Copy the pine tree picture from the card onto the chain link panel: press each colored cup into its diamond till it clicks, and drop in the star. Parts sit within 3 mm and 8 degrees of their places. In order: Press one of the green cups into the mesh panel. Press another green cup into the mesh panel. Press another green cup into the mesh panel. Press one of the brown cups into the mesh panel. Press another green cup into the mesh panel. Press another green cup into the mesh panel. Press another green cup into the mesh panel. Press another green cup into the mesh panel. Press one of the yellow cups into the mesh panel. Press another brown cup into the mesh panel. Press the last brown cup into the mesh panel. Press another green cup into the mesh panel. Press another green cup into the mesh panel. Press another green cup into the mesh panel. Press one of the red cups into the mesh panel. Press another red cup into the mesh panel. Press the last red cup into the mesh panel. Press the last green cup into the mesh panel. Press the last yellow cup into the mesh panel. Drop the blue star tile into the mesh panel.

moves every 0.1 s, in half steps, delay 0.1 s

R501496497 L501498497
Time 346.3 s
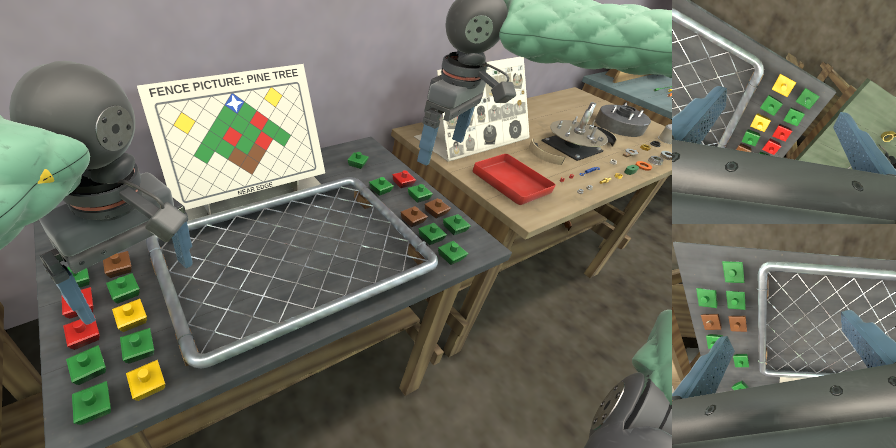C540 R556591415500600500432500427110e679541386 L448595332500600500432500427110e412559212

B503500499
B510498495
B518497491
B525496488
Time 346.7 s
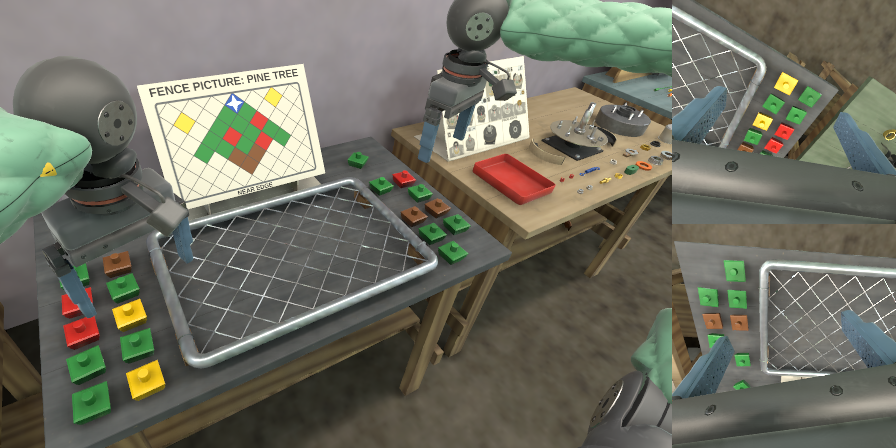C540 R556590417500600500431500427110e678541387 L448595335500600500431500427110e410559215

B531495485
B534494483
B533494484
L503494492 B530495486
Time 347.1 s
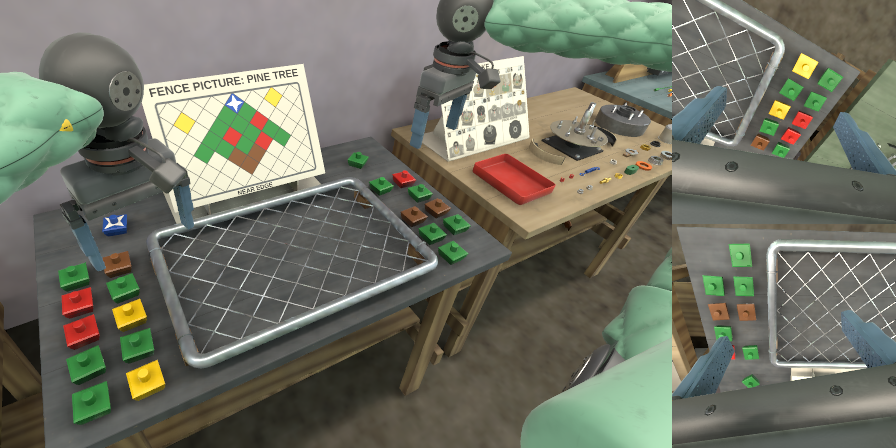C540 R555591431500600500428500431110e676541393 L443596353500600499428500430110e401559233

B524496488
B516497492
R501496493
hold
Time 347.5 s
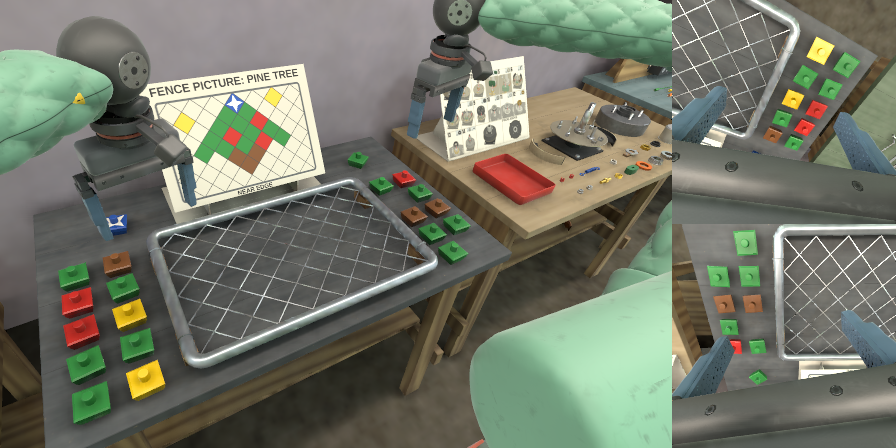C540 R555591438500600500426500433110e676541398 L441595364500600500426500433110e395558247

hold
hold
hold
R498500501 L498500501
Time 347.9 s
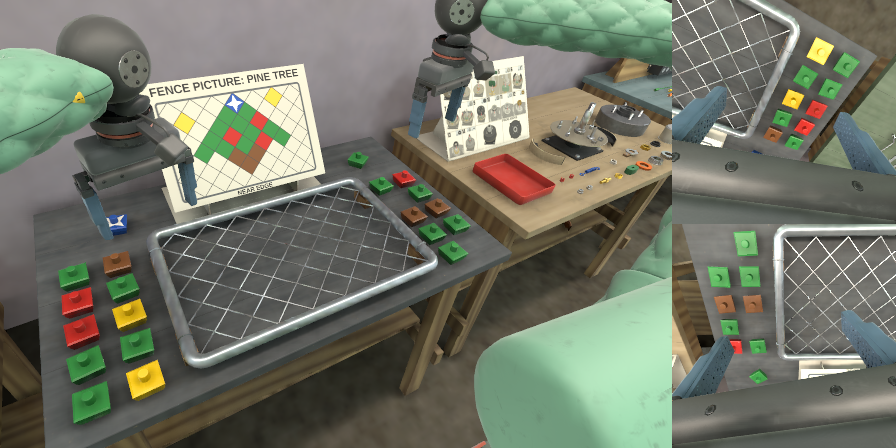C540 R555590438500600500426500433110e676541398 L441595363500600500426500433110e394558248

R501496497
R504494495
R507496496500502500500
R511498499500504500500
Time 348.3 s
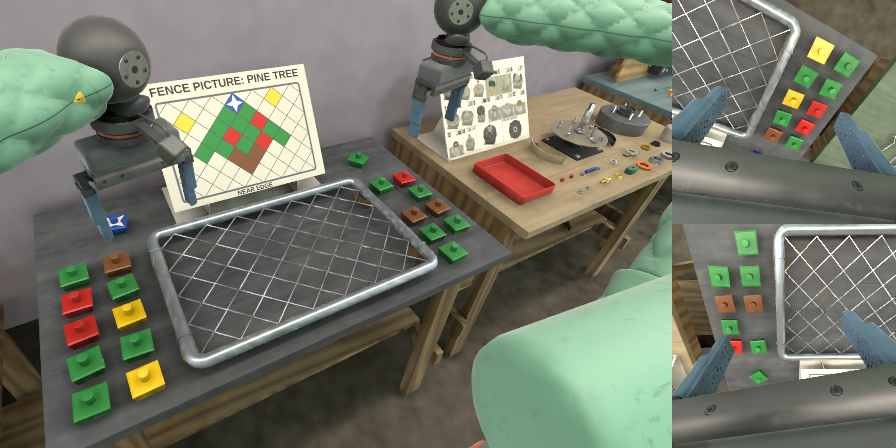C540 R556591438500600500426500433110e676541398 L441595363500600500426500433110e394558248

R513498504503504501500
R516496505503506501500
R521496505501508502500e504500495
R523498506500508500500
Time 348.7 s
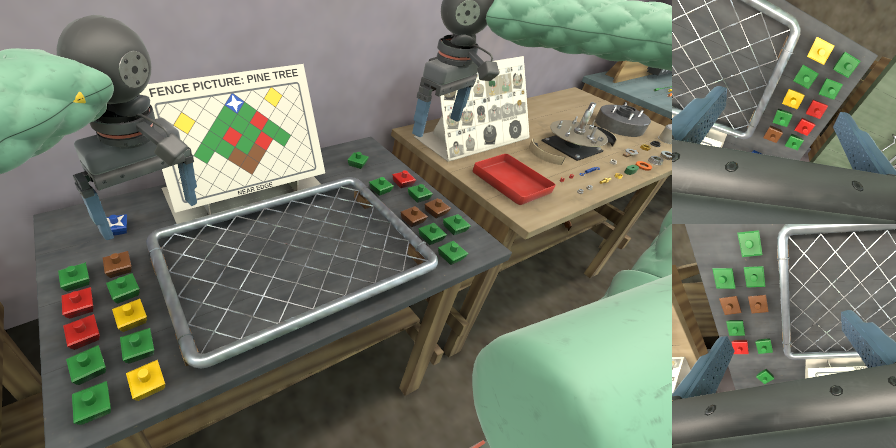C540 R559591439499600501423500436110e678543397 L441595364500600500426500433110e394559248

R526498507502508499500
R529498508503510501500
R532500510503510501500e514508493
R537500510503512501500e515506490
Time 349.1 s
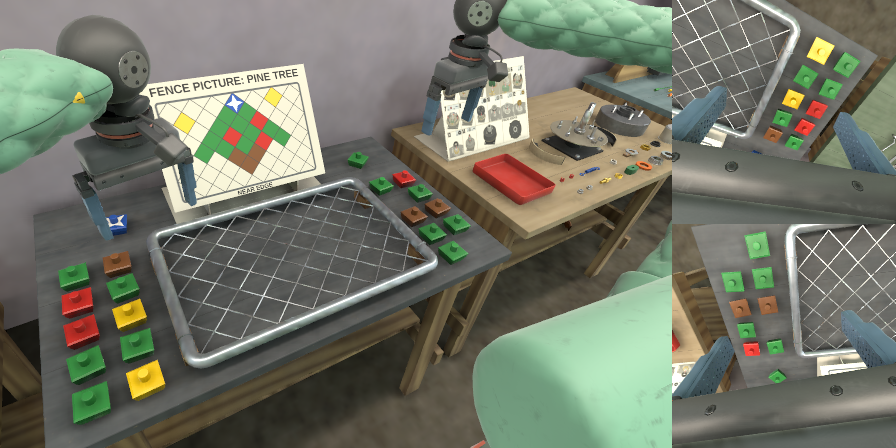C540 R565591442499600502419500442110e683545395 L441595363500600500426500433110e394559248

R537500510500512500500e516508492
R539504509500512500500e517514493
R541506510503514501500e520516492
R544506511503516501500
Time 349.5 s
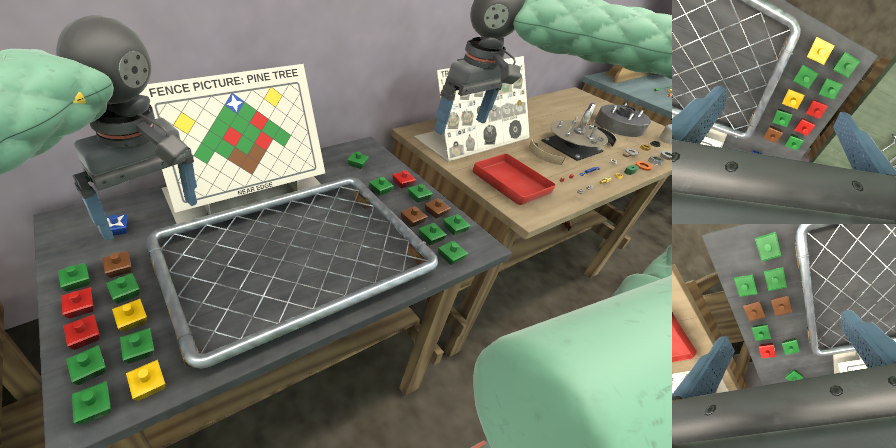C540 R573593445498600502414500449110e688549392 L441595363500600500426500433110e394559248

R544506511501516502500
R544510511501516502500 L500498496
R546512510500514500500
R545512508498514501500
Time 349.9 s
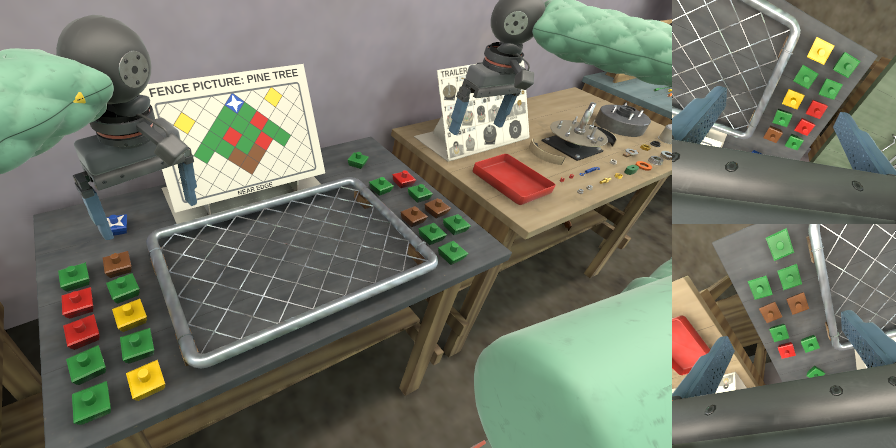C540 R583595448497600503408498460110e696555389 L441595363500600500426500433110e394559248

R545516508499516503500
R545518508501518502500
R545520508500518500500e522530495
R540522508498516501500e522538502
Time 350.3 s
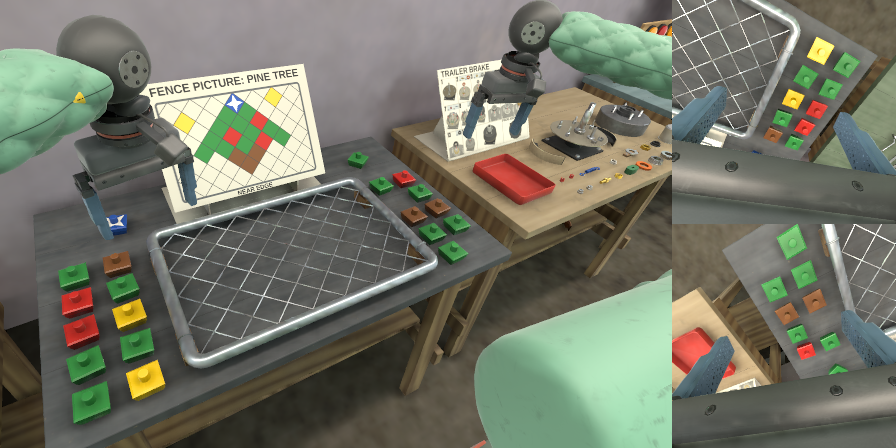C540 R592599450495600503405497470110e703562386 L441595363500600500426500433110e394559248

R539526509498516501500e521542505
R538526508498516501500e520542503
R537528506498516501500e520544503
R534528505498514501500e519546506
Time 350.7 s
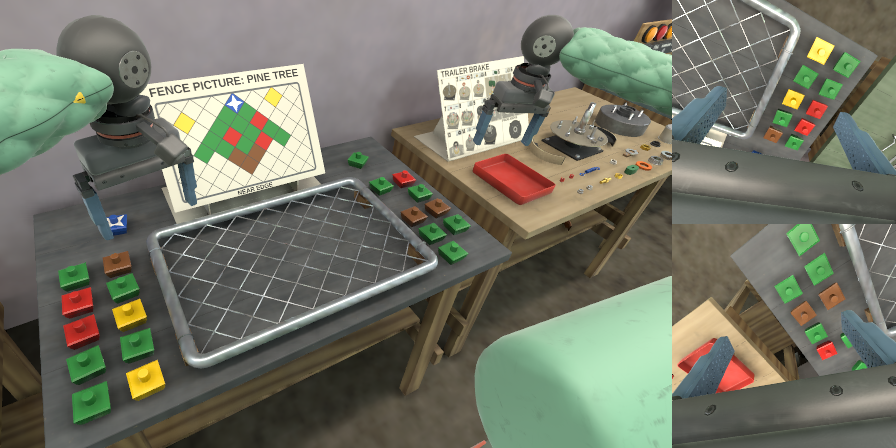C540 R601606453494600502401495484110e709571384 L441595363500600500426500433110e394559248

R530530505498514501500e516548510
R525532505496514502500e514550513
R521534505496514502500e512550514
R518534504498514501500e510552515
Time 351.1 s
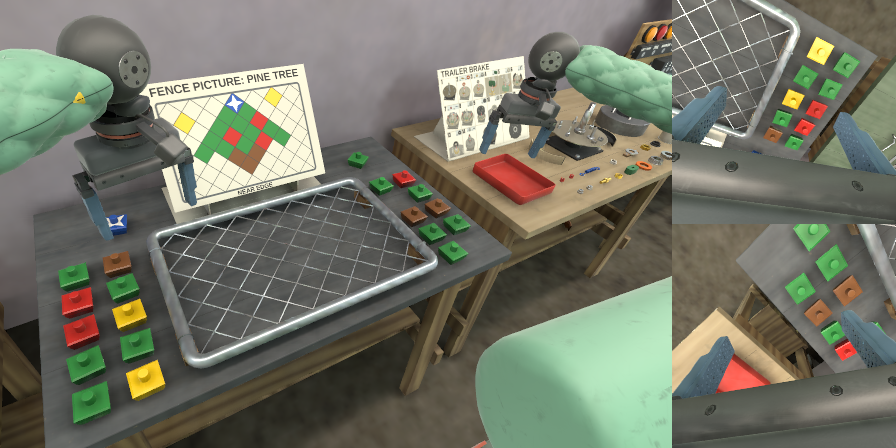C540 R608613455493600500400493495110e713581384 L441595363500600500426500433110e394559248

R514534502498512501500e507554519
R513534503497512499500e504550521
R508532503497512499500e502548521
R504532503497510499500e499552525
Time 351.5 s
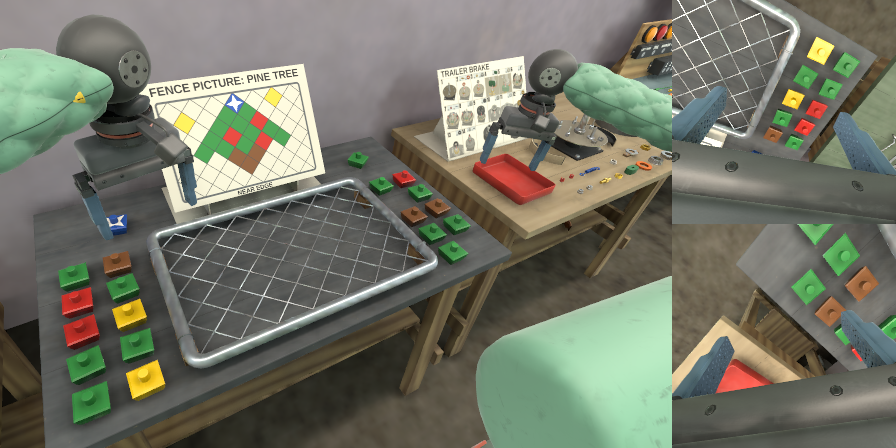C540 R611622456492600499400492505110e716591385 L441595363500600500426500433110e394559248

R501530502498510501500e497550524
R498532501497510499500e497548524
R496530500497508499500e495546525
R492526502497508499500e493540526
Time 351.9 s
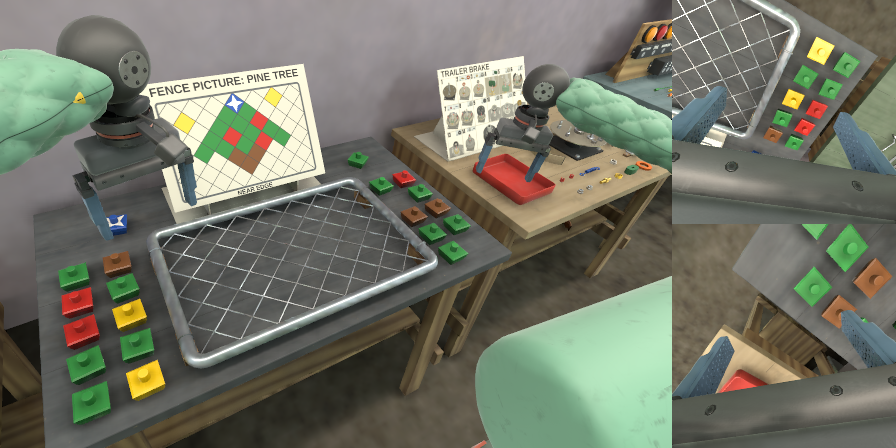C540 R611629457492600497401492512110e717601388 L441595363500600500426500433110e394559248

R492526502499508498500e488540529
R489526501499508498500e488542529
R487524500499508498500e489536526
R487520500499506498500e485532528
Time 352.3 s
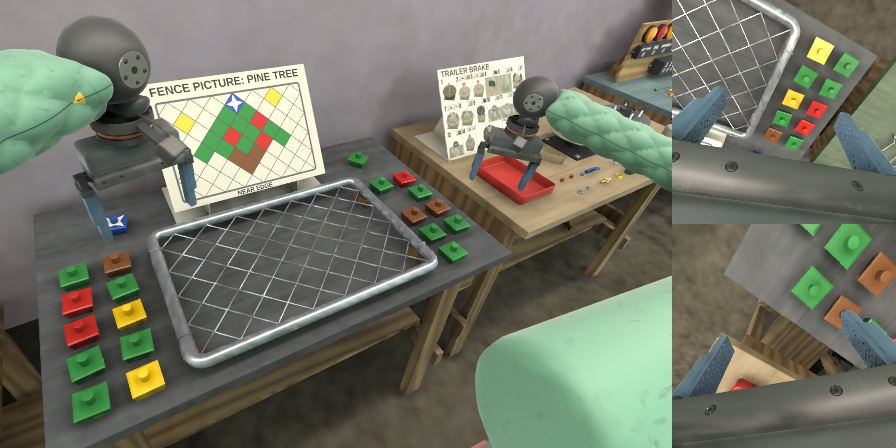C540 R609635458492600496402493518110e716609392 L441595363500600500426500433110e394559247

R484520499501506497500e485530528
R484516499501506497500e486524525
R484516499e484526526
R484514499501504497500e482524527
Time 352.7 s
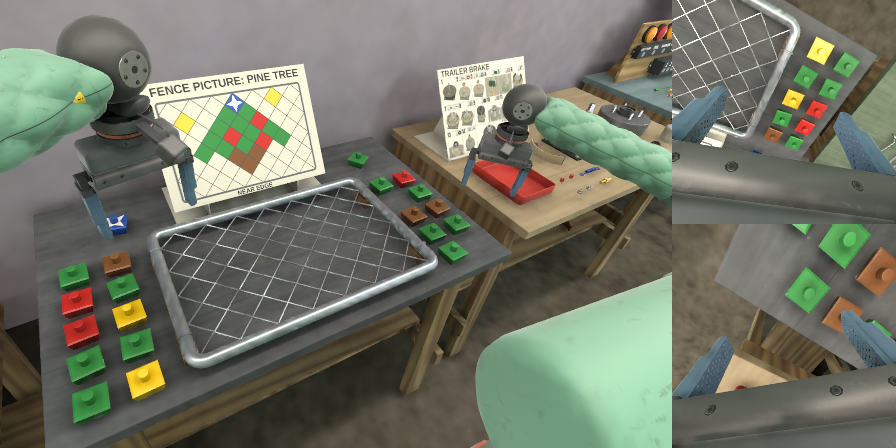C540 R605641459494600496403495523110e714615396 L441595363500600500426500433110e394559247

R484510499501506497500e482520527
R484510499e483518524
R484510499501504497500e482514525
R484508499e484508522
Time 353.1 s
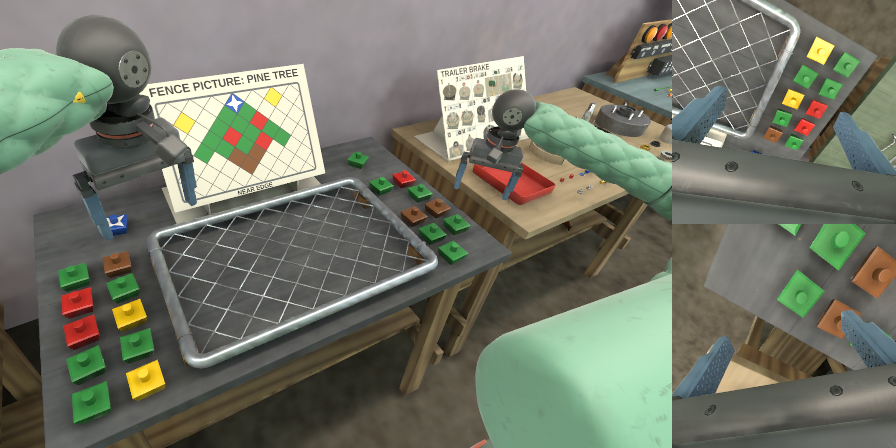C540 R602644459495600497404496526110e711619400 L441595363500600500426500433110e394559247

R484506499501504497500e486506521
R486504498503504496500e485512523
R487502497
R488502499502502499500
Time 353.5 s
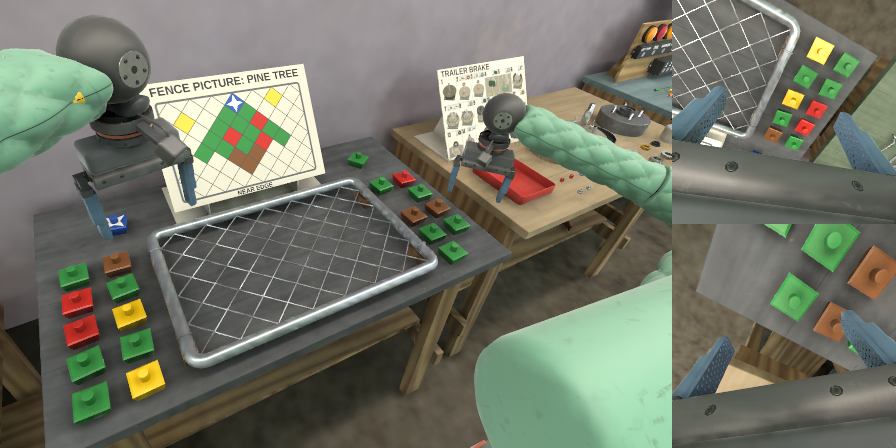C540 R598646459498600498404498529110e709622404 L441595363500600500426500433110e394559247

R488504499502502499500
R490500498502502499500
R490500498501502497500e487506518
R492500497e487508518
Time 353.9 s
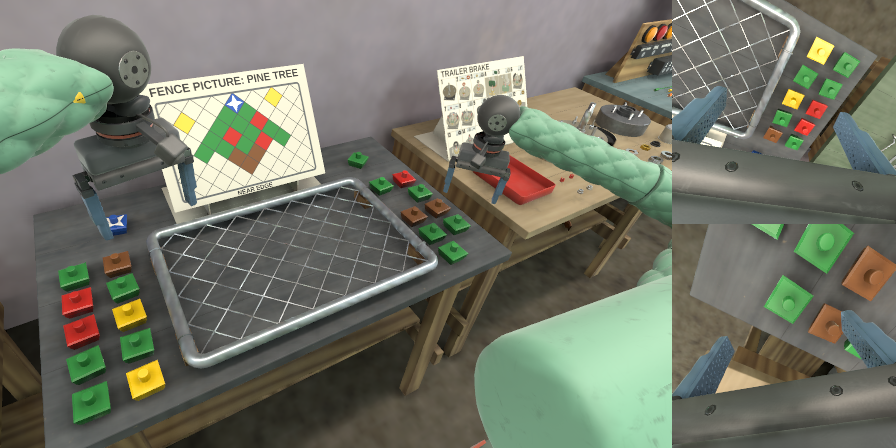C540 R596647460499600499405499530110e707622406 L441595363500600500426500433110e394559247

R494498497502502499500e489504514
R496496497e492502511
R496498497502500499500
hold
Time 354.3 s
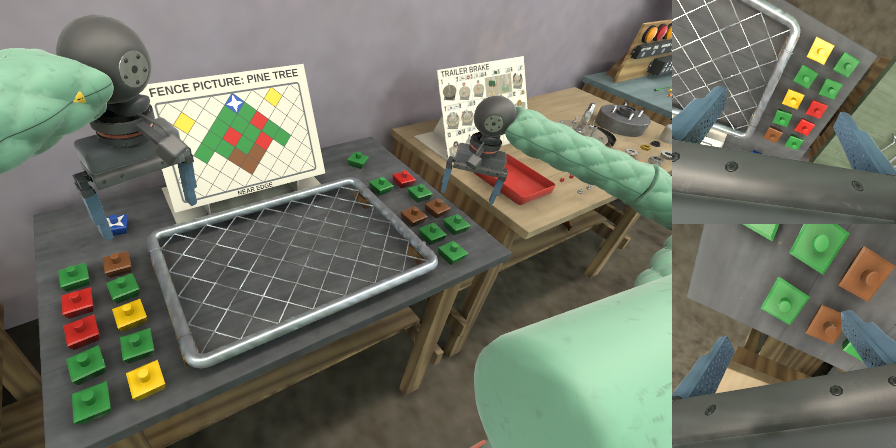C540 R595648460500600500405500531110e706623408 L441595363500600500426500433110e394559247

hold
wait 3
R500494496
hold
R500494496
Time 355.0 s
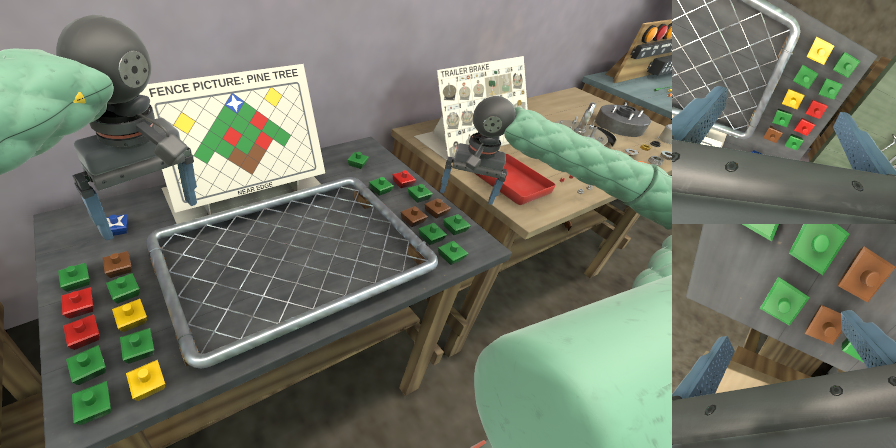C540 R595648460500600500405500531110e706623408 L441595363500600500426500433110e394559247

hold
hold
R499498498500500500460 L498500496500500500460
R499512498500500500460 L492512488500500500460
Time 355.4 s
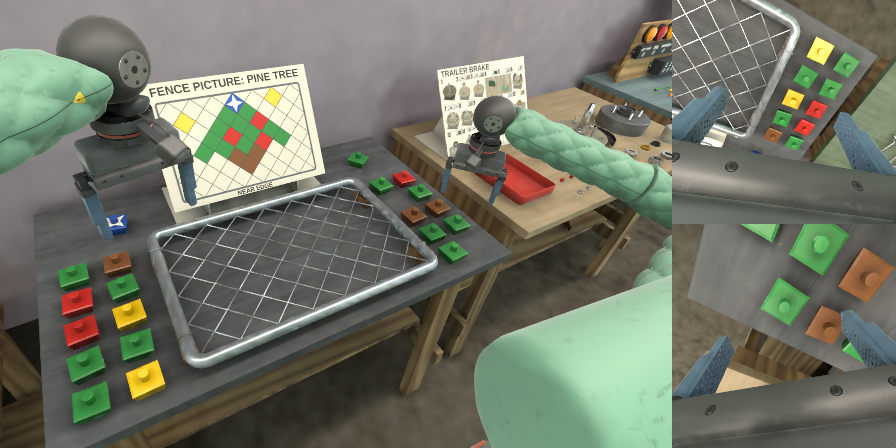C540 R595647459500600500405500531110e706623408 L441595363500600500426500433110e394559247

R498526496500500500460 L482528478500498500460
R500532496500502500460 L469550466500492500460
R500532496500502500462 L460566458502484499469e481536458
R498520496 L457574452502480499500
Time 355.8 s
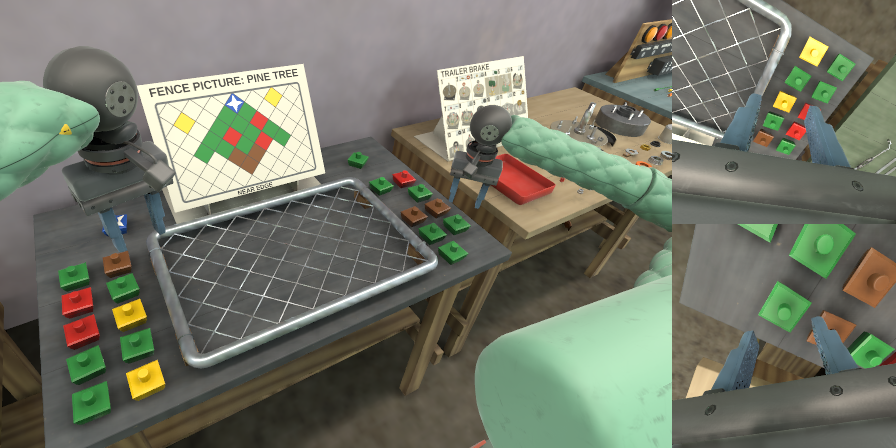C540 R594654459500600500405500532045e706623407 L436604359500600500429500430036e392563243

L456576451500478500500
L457576452500478500500e483544455
L456574455500480500500e485542454
L456572455500480500500e486546455
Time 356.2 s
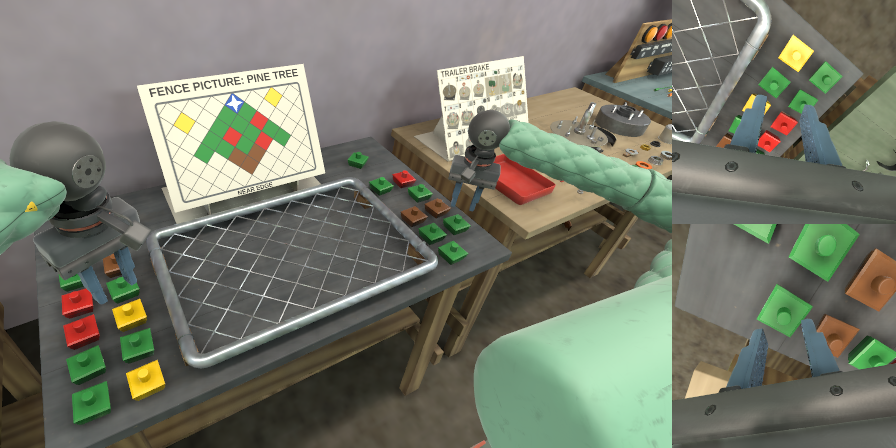C540 R594656459500600500405500532036e707623407 L428619350500600500440500420036e388573230

L455574453500478500500e489544454
R501496497 L457574452500480500500
L457576452501480502500
L462580457501480502500
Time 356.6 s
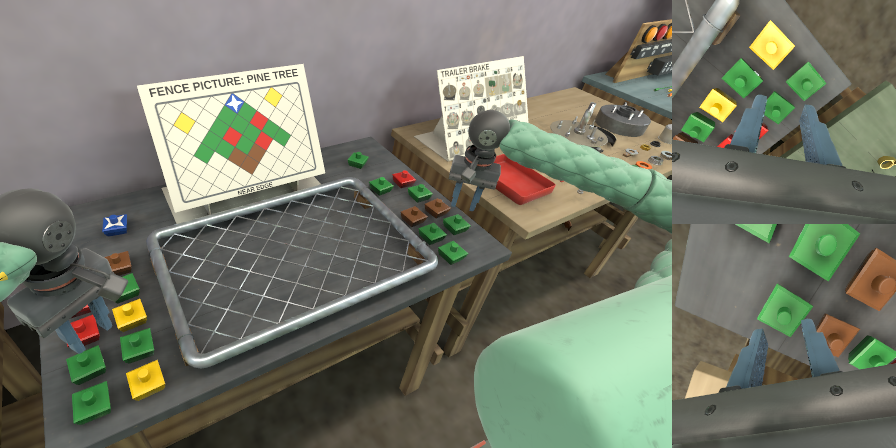C540 R594656459500600500405500532036e707623406 L417638339500600500455500411036e385582218

L465580464500480500500e495540469
L478570475500482500500e496528484
L488554486500486500500
L496528493
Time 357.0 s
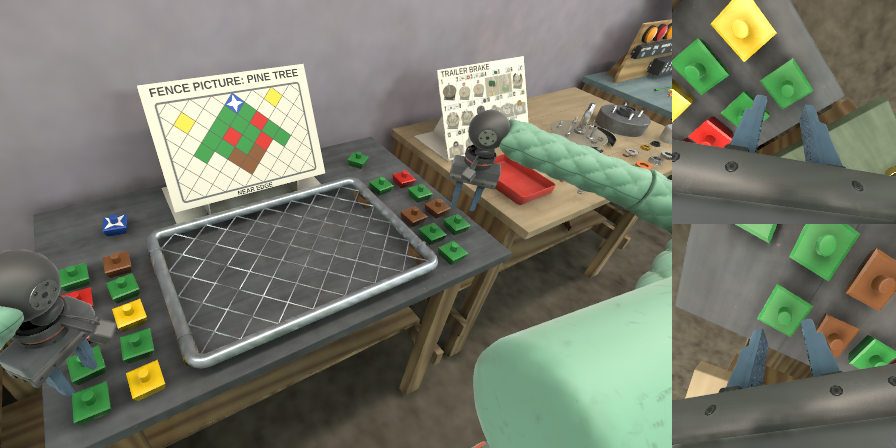C540 R594656459500600500405500532036e707623406 L411654333500600500468500405036e384592210

L500508496500498500500
hold
L499496498
hold
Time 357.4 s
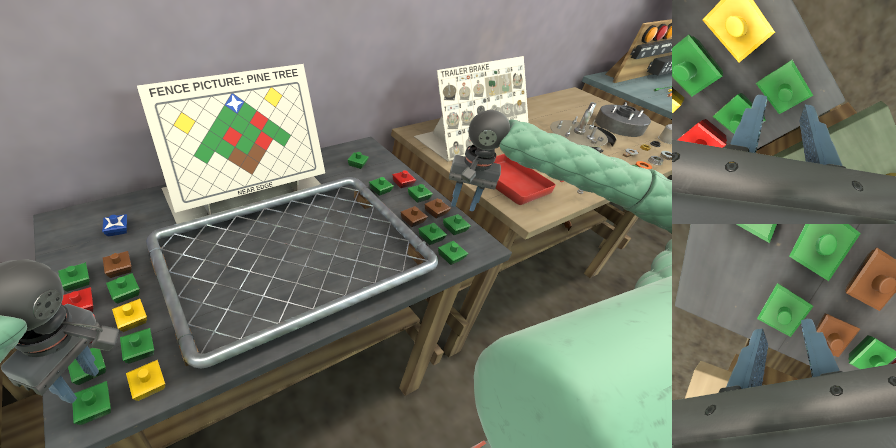C540 R594656459500600500405500532036e707623406 L411657332500600500470500405036e384593209

hold
L501496497
hold
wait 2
L500518496
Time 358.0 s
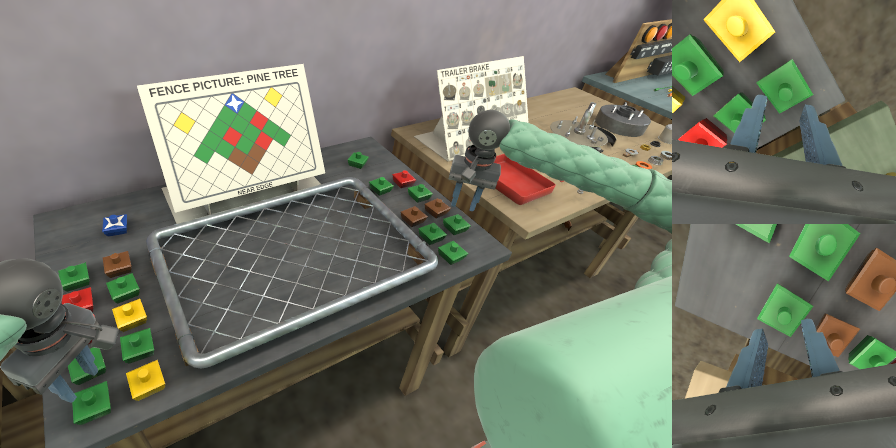C540 R594656459500600500405500532036e707623406 L411656332500600500470500405036e384593209

L501538493500498500500
L501546493
L500540496e496510509
L501530497
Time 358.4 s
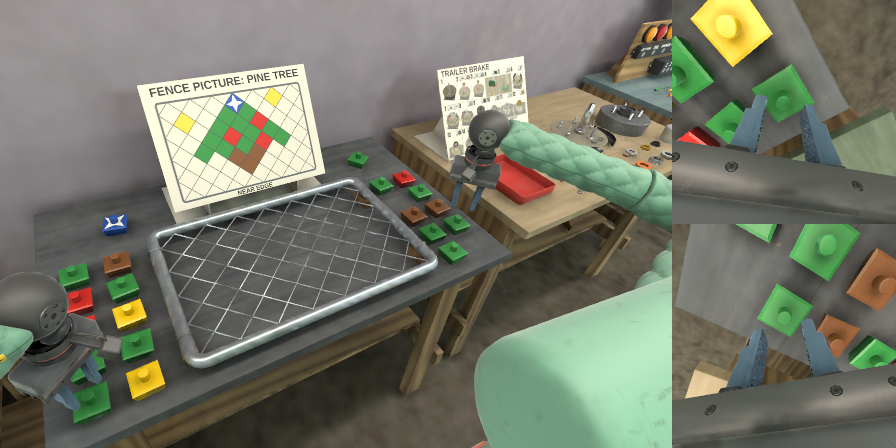C540 R594656459500600500405500532036e707623406 L411663332500600500471500404036e383596209

L501518497
hold
hold
L501498497500498500464
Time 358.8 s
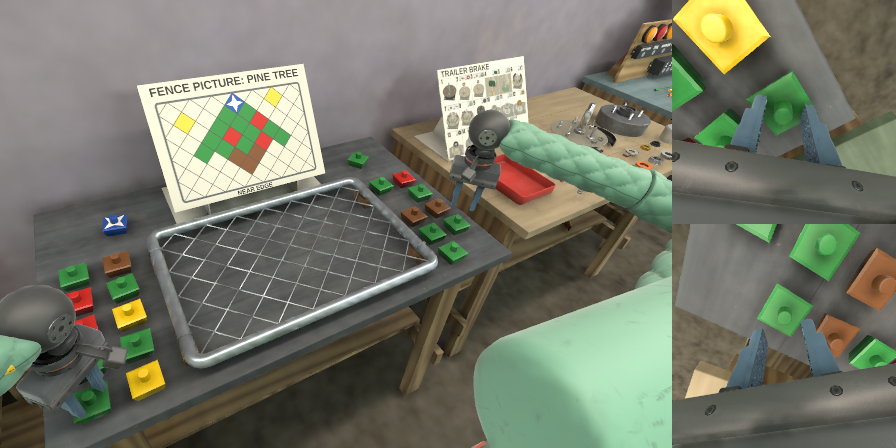C540 R594656459500600500405500532036e707623406 L411668332500600500471500404036e383597209

hold
hold
L499498498
hold
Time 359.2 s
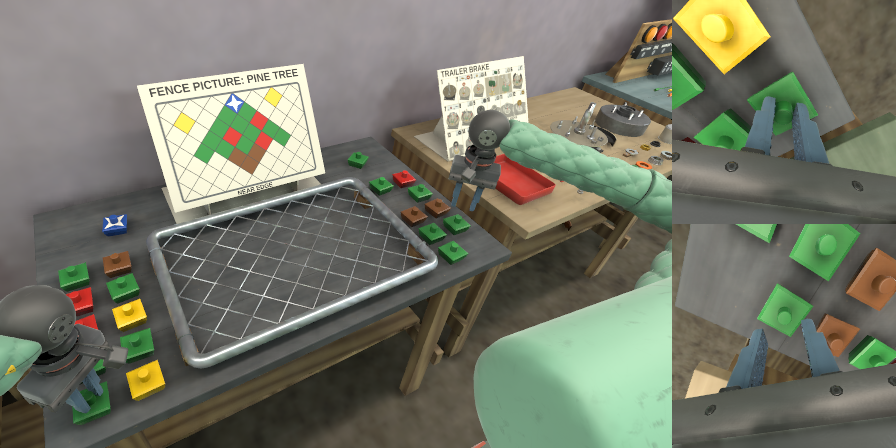C540 R594656459500600500405500532036e707623406 L411668332500600500471500404019e383597210

hold
L501494497
L501474497
L502448499500502500500
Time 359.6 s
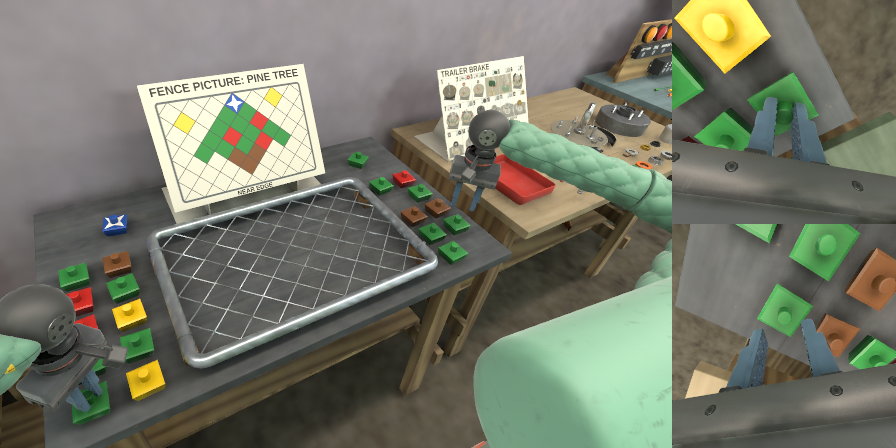C540 R594656459500600500405500532036e707623406 L411667332500600500471500404016e383597210

L508424507500510500500e503472514
L517414520500518500500e503456528
L536430544500520500500
L554456565500520500500
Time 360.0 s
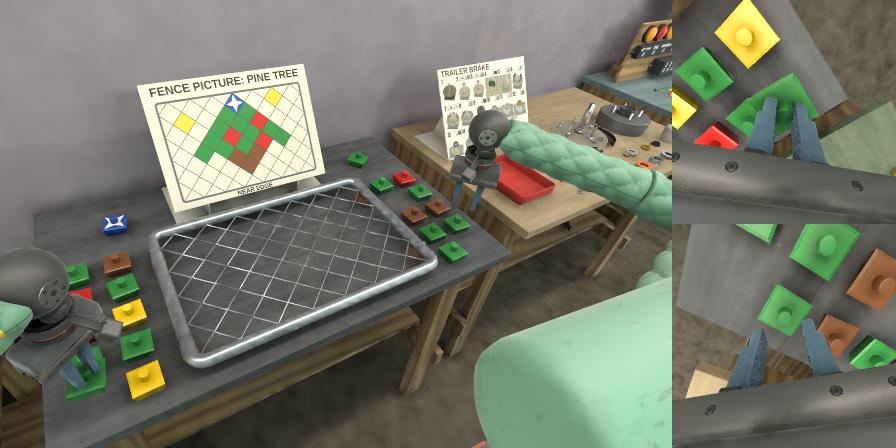C540 R594656459500600500405500532036e707623406 L414651335500600500463500407016e384591212

L563478578500520500500e496466606
L565494577502520499500e501468606
L565498577502520499500
L566496576502520499500
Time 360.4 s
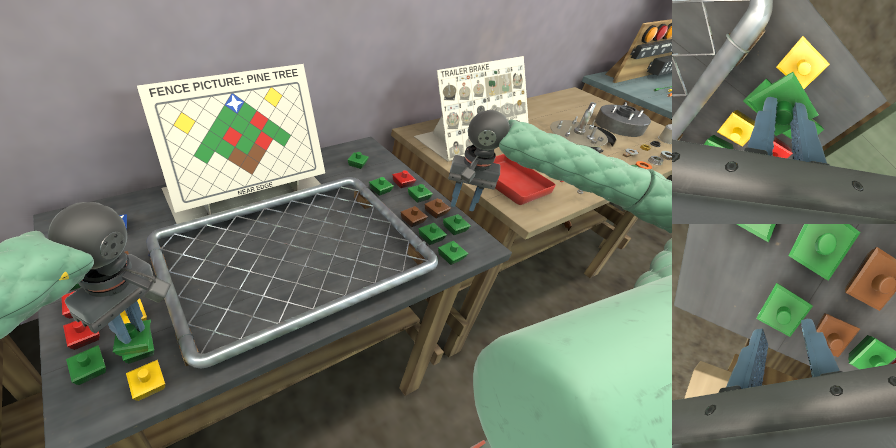C540 R594656460500600499405500532036e707623407 L428648353500600499449500414016e384583232

L566498576502520499500e511484612
L566498580502522499500e516482613
L565498577500520500500e518492612
L568498580501520502500e523492614
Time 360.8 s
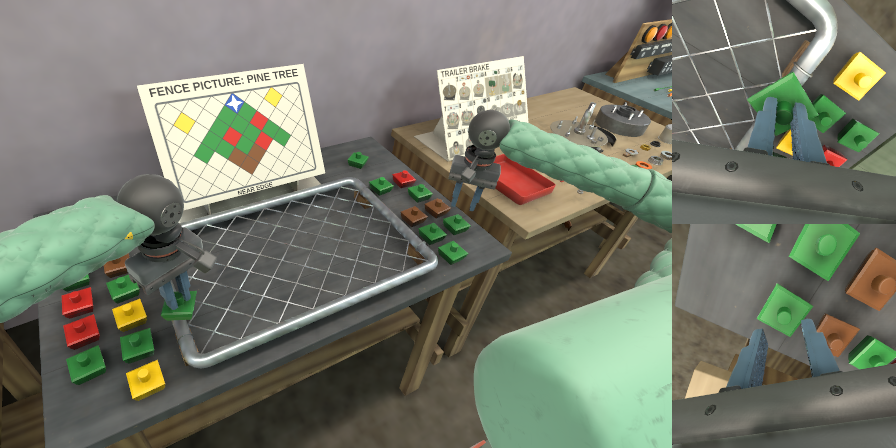C540 R594656459500600500405500532036e707623406 L442648370500600499436500423016e386578254

L565498577503520501500e527494608
L565498577502522499500e530500606
L565498577502520499500e535502606
L566498579502520499500e539504606
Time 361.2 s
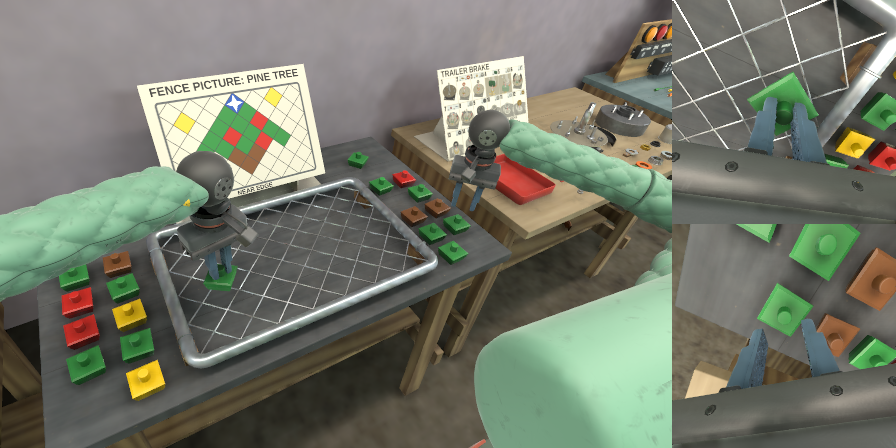C540 R594656459500600500405500532036e707623406 L457648388500600499425500434016e392576278

L566500579502520499500e541510605
L563510573502520499500e543514600
L545522553502518499500
L527528531503514501500
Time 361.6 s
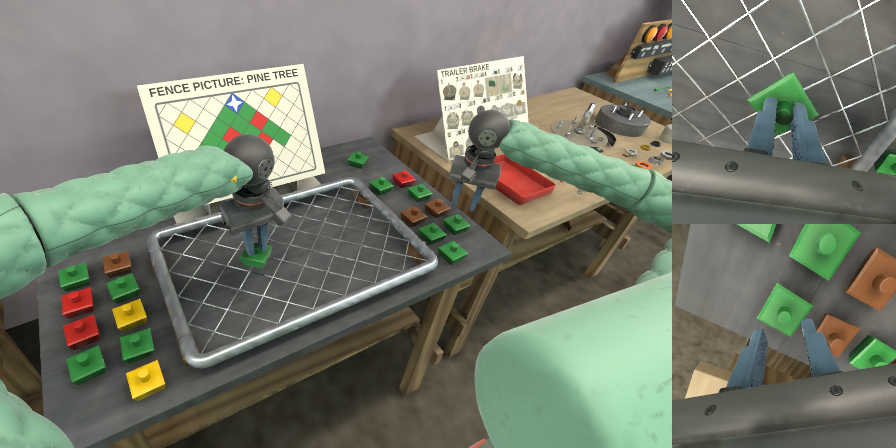C540 R594656460500600500405500532036e707623406 L471650405500600499416500446016e401577299

L513518511
L504504500500502500500
hold
hold
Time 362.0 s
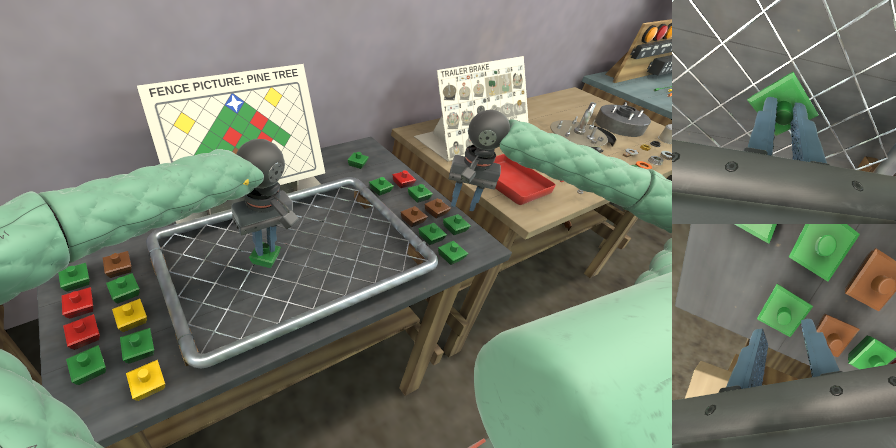C540 R594656459500600500405500532036e707623407 L473653408500600500413500450016e403579304

R499514498 L501522497
R499530498 L500546496500498500500
R501538497 L500548496
R501536497 L500536496
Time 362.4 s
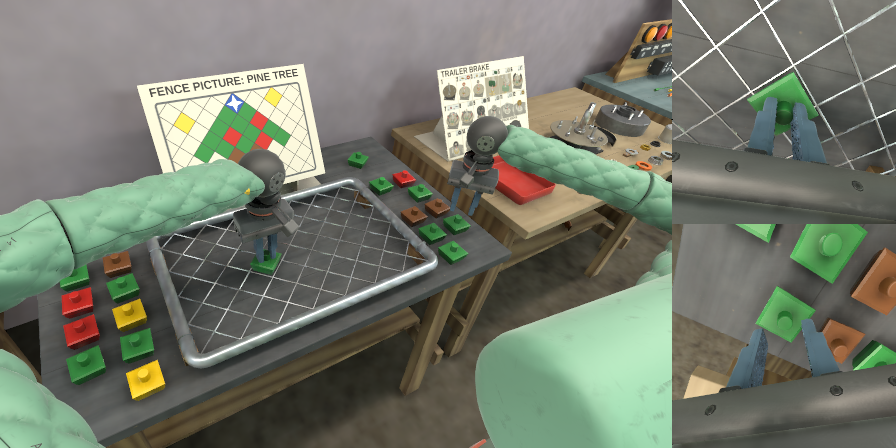C540 R594661459500600499405500532036e707623406 L474660408500600500413500450016e402582305

R500530496 L500528496
R501522497 L501526497e503514514
R499514498 L501512497
R497510499 L501496497
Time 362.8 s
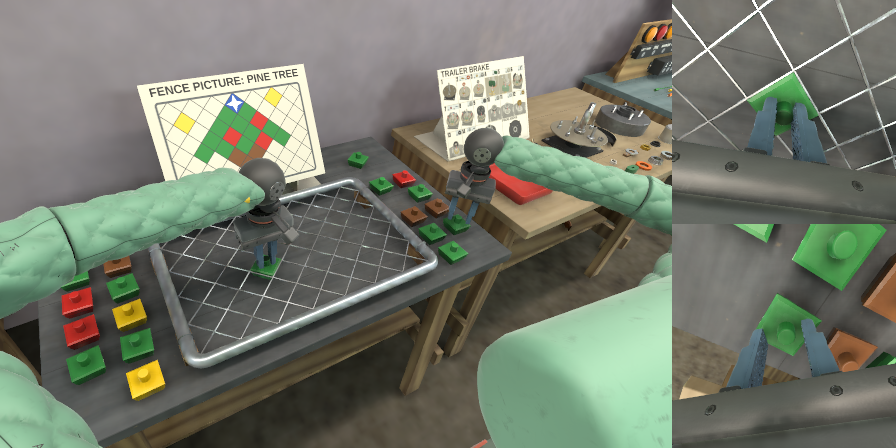C540 R595667459500600500405500532036e708623405 L474663408500600501414500450017e402584306

L501492497
hold
L501490497
hold
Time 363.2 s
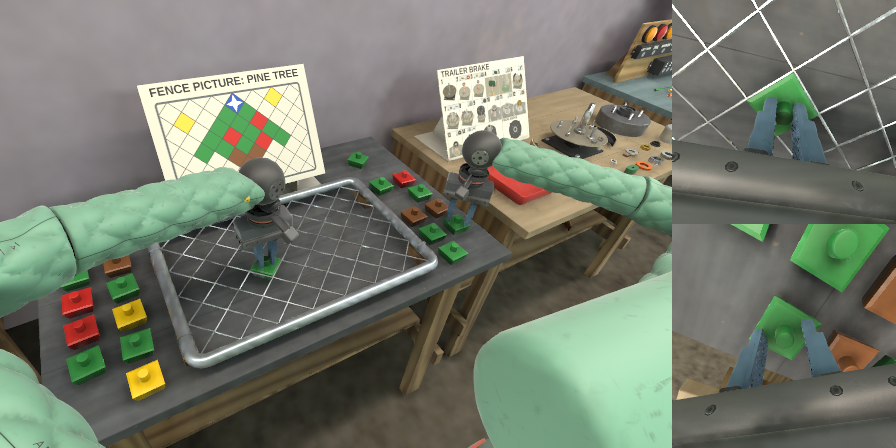C540 R594669459500600500405500532036e708623405 L474663408500600500414500450016e402584306

R501496497
R501496497500500500464 L501490497500500500520
hold
hold
hold
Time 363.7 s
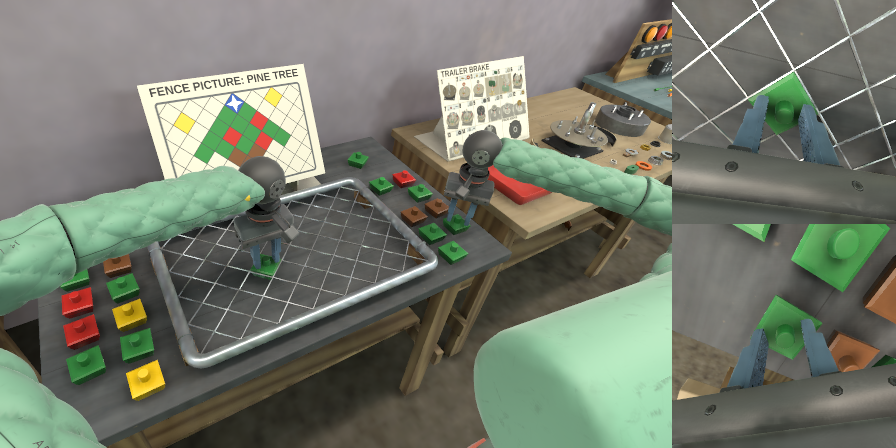C540 R594668459500600499405500532024e708623405 L474662408500600500414500450036e402583306

hold
hold
R499486498e494506510 L499492498
R499464498e493506513 L500474496
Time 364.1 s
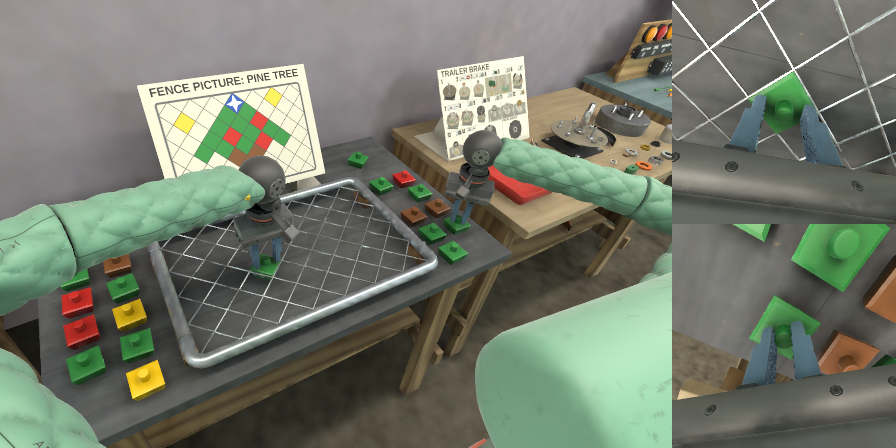C540 R594668459500600499405500532016e708623405 L474662408500600499414500450036e402583306

R495436496502494499500e486504516 L491456487502496499500
R485414492502482499500 L471448470502486499500
R462412484500474500500 L450456452500478500500e480480448
R433434474500472500500 L436474441500474500500e474484437
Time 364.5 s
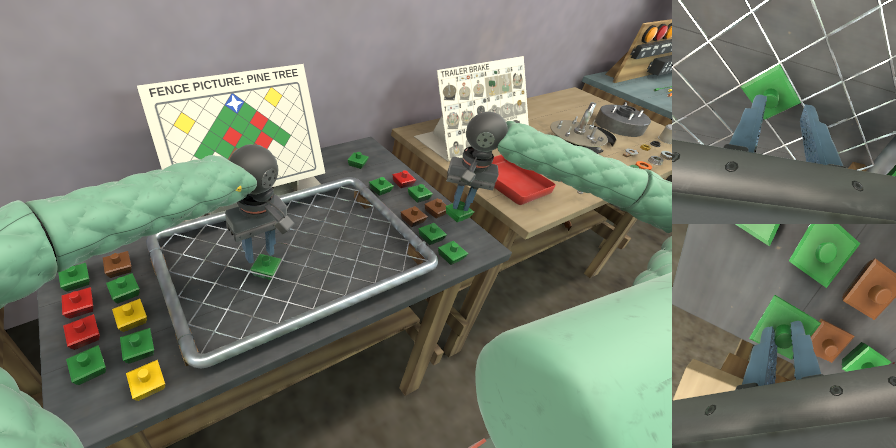C540 R592654459500600500403500523016e706624407 L469653404500600500417500444036e401580301

R412464469500470500500 L431490437500474500500
R402484467500470500500 L429496438500476500500
R399494467500472500500 L431498437500476500500
R403498465500472500500 L435498435498476501500e475504430
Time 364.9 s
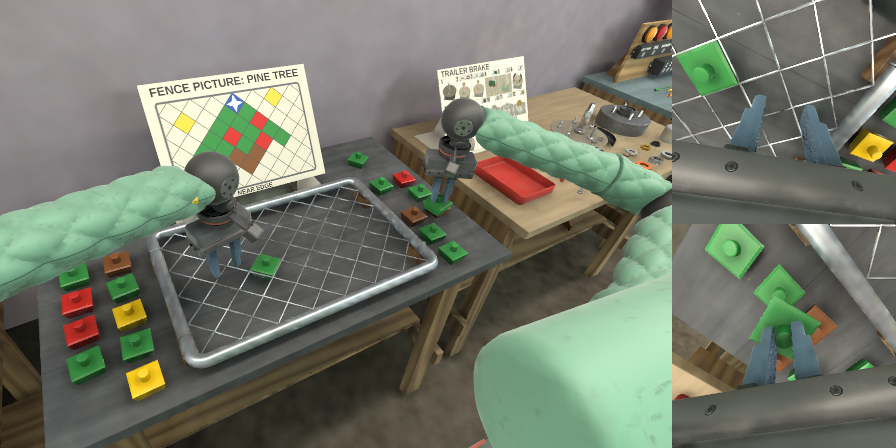C540 R573647452500600500400500501016e693622421 L454652391500600501429501429036e393578283

R400498464498470501500e412488566 L432496434498474501500e477502426
R403496465500472500500 L433496436500476500500e478508428
R401496466501472502500 L430498435500476500500e479514425
R400498464501470502500 L430498435500476500500e483516428
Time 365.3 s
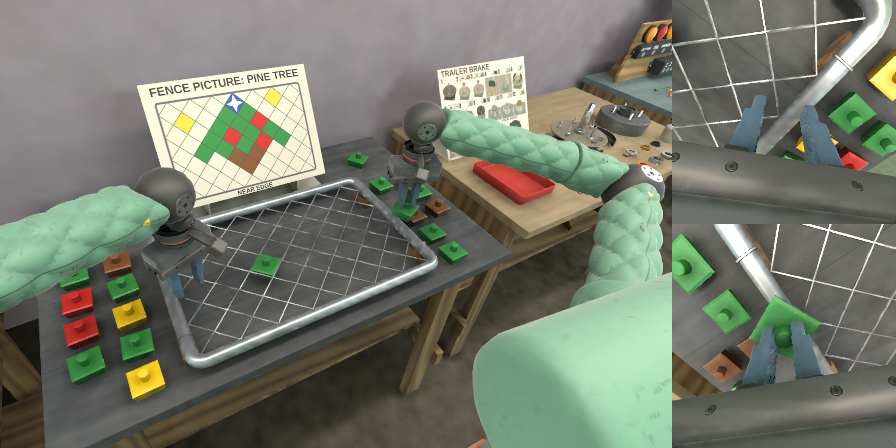C540 R551647445501600500402501480016e676619434 L439651377500600500444500417036e388579265

R401500466500472500500 L431500437500476500500e486516429
R402504467500472500500 L434502437500476500500e488516430
R413514471500472500500 L441510443500476500500
R441526477501478502500 L457520457498480501500
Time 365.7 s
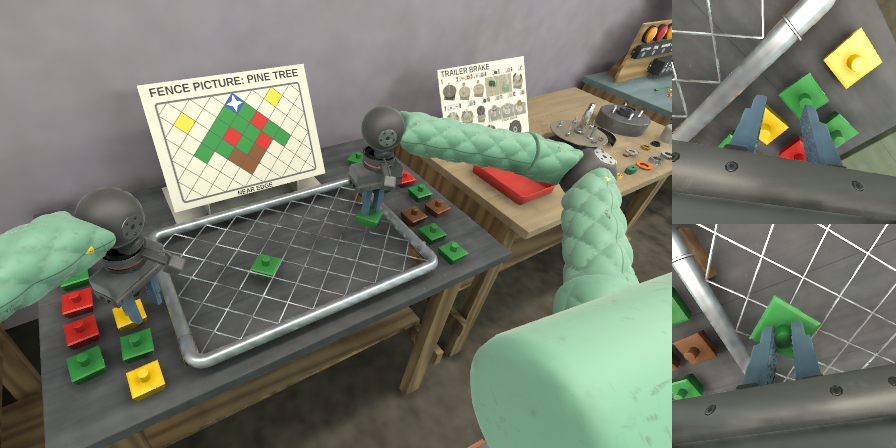C540 R532648439501600500408501461016e655617445 L426652365500600501458501409036e384581246

R468526485499486503500 L475522474498488501500
R490512494 L490510489
R499500498500498500500 L498498496500498500500
hold
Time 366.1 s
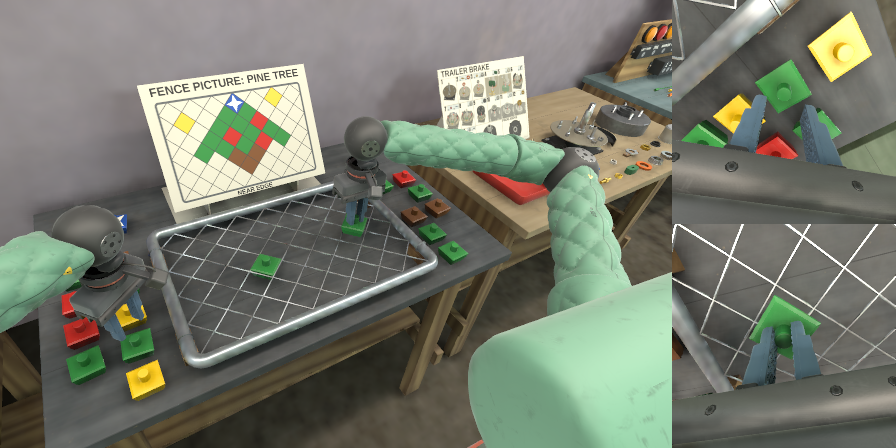C540 R523653436500600500413500451016e647619448 L419656359500600500467500406036e383585239

hold
R499522498 L501514497
R499546498 L501530497
R499548498 L501538497e496514513
